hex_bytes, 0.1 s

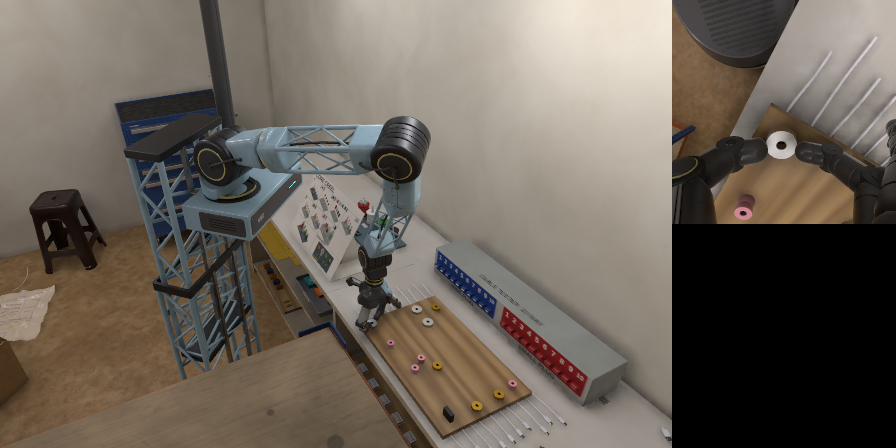R 96 1126 1167, -1 100 0, 59 0 80, 28, tips 0 -29 158, 30 117 163, 0 22 159, -30 118 163. Base. Camera 1156, -1 53 85, 100 2 0

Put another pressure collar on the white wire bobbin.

7FE8037F9800800800EA280080080080080080080080080080080F7F5800800800
